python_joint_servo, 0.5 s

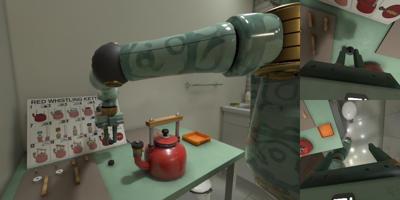R joints 163 51 -138 111 -87 108 -172, 381 -297 410, 3 0 -100, -1 -100 -1, 110. L joints 88 52 -102 70 -112 87 -5, 531 407 88, -1 -1 -100, 4 -100 1, 23. Torso joints 391. Base. Camera -42 570 345, 83 -54 -13, -54 -84 0
right.servo_j([2.853, 0.897, -2.402, 1.930, -1.516, 1.885, -3.005])
right.gripper.move(0.110)
left.servo_j([1.542, 0.904, -1.782, 1.226, -1.958, 1.515, -0.085])
left.gripper.move(0.023)
torso.move(0.391)
base.move(0.000, 0.000, 0.000)

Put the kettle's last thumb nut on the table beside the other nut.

left.servo_j([1.382, 0.789, -1.763, 0.972, -1.891, 1.359, -0.340])
left.gripper.move(0.019)
